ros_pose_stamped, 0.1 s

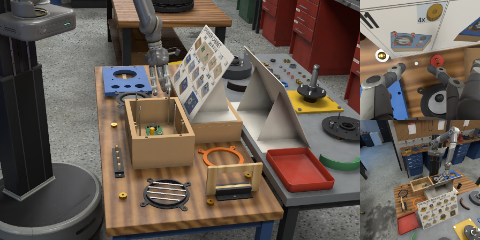R 519 317 895, 24 6 -97, 51 -85 8, 54, tips 0 -49 176, 30 124 157, 0 29 178, -30 125 157. Base. Camera 1524 -1221 1694, -45 76 -47, 85 53 5
pose: {position: {x: 0.5187, y: 0.3165, z: 0.8950}, orientation: {x: 0.955, y: 0.270, z: 0.125, w: 0.004}}
gripper: {position: 0.0544}
thumb: {thumb_x: 0.0000, thumb_y: -0.0487, thumb_z: 0.1760}
index: {index_x: 0.0303, index_y: 0.1244, index_z: 0.1573}
middle: {middle_x: 0.0000, middle_y: 0.0291, middle_z: 0.1782}
ring: {ring_x: -0.0303, ring_y: 0.1248, ring_z: 0.1569}
base: {forward: 0.0000, left: 0.0000, turn_left: 0.000}

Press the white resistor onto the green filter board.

pose: {position: {x: 0.5170, y: 0.3192, z: 0.8744}, orientation: {x: 0.955, y: 0.271, z: 0.124, w: -0.004}}
gripper: {position: 0.0397}
thumb: {thumb_x: 0.0000, thumb_y: -0.0366, thumb_z: 0.1760}
index: {index_x: 0.0303, index_y: 0.1247, index_z: 0.1570}
middle: {middle_x: 0.0000, middle_y: 0.0242, middle_z: 0.1782}
ring: {ring_x: -0.0303, ring_y: 0.1249, ring_z: 0.1571}
base: {forward: 0.0002, left: 0.0000, turn_left: 0.000}
